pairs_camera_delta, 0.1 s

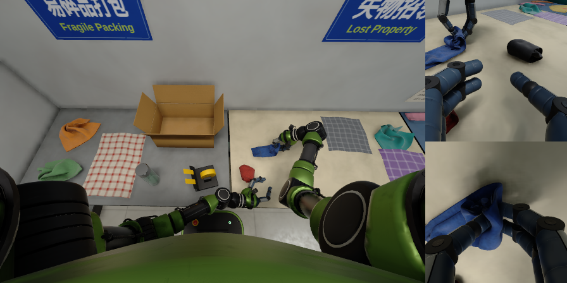R 379 32 967, -9 44 89, 94 33 -7, 4, tips 0 -12 146, 12 9 147, -12 8 148. L 256 211 818, 78 -40 48, 59 71 -38, 32, tips 0 25 146, 12 -24 147, -12 -24 147. Base. Head 0 62. Camera 1712, 0 -47 -88

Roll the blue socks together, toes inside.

R: position x=+4 y=-3 z=-5 rotation rx=-1.9 ry=+3.8 rz=-5.1 grip=-4 thumb thumb_x=+0 thumb_y=+10 thumb_z=-4 index index_x=+0 index_y=-8 index_z=-3 middle middle_x=+0 middle_y=-8 middle_z=-3 | L: position x=+0 y=+0 z=+0 rotation rx=+0.0 ry=+0.1 rz=+0.0 grip=+1 thumb thumb_x=+0 thumb_y=+1 thumb_z=+0 index index_x=+0 index_y=+0 index_z=+0 middle middle_x=+0 middle_y=+0 middle_z=+0 | base forward=+0 left=+0 turn_left=+0.0 | head pan=+0.2 tilt=+0.0
